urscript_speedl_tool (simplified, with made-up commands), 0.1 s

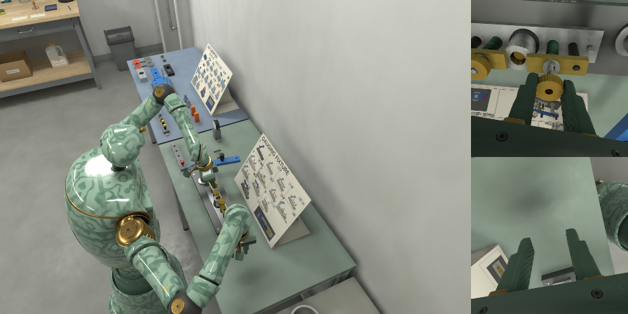R -5 1041 553, 0 100 0, -96 0 -27, 38. L -116 1114 932, 23 97 4, -22 1 98, 27. Base. Camera 1252, -1 71 70, 100 2 0

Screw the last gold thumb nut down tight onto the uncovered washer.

right: speedl(in_tool([0.000, 0.000, 0.000, 0.00, 0.00, 0.00]), a=5)
right: rq_move(167)
left: speedl(in_tool([0.006, -0.001, 0.018, 0.00, 0.00, 0.00]), a=5)
left: rq_move(253)
set_base([0.000, 0.000, 0.00])
